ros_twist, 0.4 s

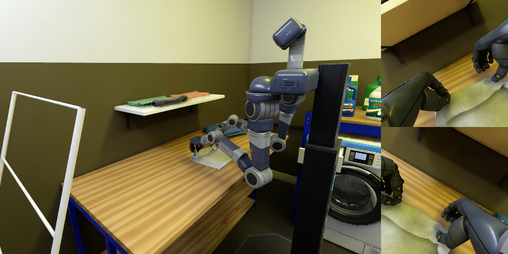R 547 -66 857, 19 23 -96, 98 6 20, 34, tips 15 22 124, 21 72 126, 3 71 125, -13 71 121, -28 73 109. L 532 72 864, 38 -23 -90, -92 1 -39, 0, tips 15 -41 125, 21 -48 125, 4 -54 127, -13 -47 121, -27 -48 109. Base. Camera -224 986 1354, 64 -72 -28, -75 -66 -3

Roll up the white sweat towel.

right_twist: {linear: {x: 0.027, y: 0.005, z: -0.014}, angular: {x: -0.04, y: 0.32, z: 0.06}}
right_gripper: {position: 0.033}
right_thumb: {thumb_x: -0.001, thumb_y: 0.004, thumb_z: 0.001}
right_index: {index_x: 0.000, index_y: -0.002, index_z: -0.003}
right_middle: {middle_x: 0.002, middle_y: 0.002, middle_z: -0.002}
right_ring: {ring_x: 0.000, ring_y: 0.000, ring_z: 0.000}
right_little: {little_x: 0.000, little_y: 0.000, little_z: 0.000}
left_twist: {linear: {x: 0.000, y: 0.000, z: 0.000}, angular: {x: 0.00, y: 0.00, z: 0.00}}
left_gripper: {position: 0.000}
left_thumb: {thumb_x: 0.000, thumb_y: 0.000, thumb_z: 0.000}
left_index: {index_x: 0.000, index_y: 0.000, index_z: 0.000}
left_middle: {middle_x: 0.000, middle_y: 0.000, middle_z: 0.000}
left_ring: {ring_x: 0.000, ring_y: 0.000, ring_z: 0.000}
left_little: {little_x: 0.000, little_y: 0.000, little_z: 0.000}
cmd_vel: {linear: {x: 0.000, y: 0.000}, angular: {z: 0.000}}
